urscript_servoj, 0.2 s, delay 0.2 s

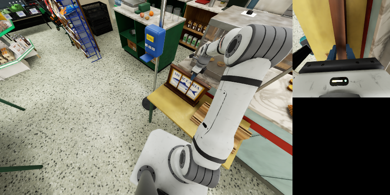R joints -9 36 91 0 52 -60, 637 93 250, 1 0 -100, 94 -35 1, 29. Torso joints 555. Base. Camera -15 181 812, 48 24 -84, 45 -89 0
servoj([-0.1621, 0.6265, 1.5955, -0.0072, 0.9081, -1.0515])
rq_move(187)
set_torso([0.555])
set_base([0.000, 0.000, 0.0000])

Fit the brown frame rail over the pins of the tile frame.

servoj([-0.1622, 0.6279, 1.5986, -0.0076, 0.9029, -1.0511])
rq_move(124)
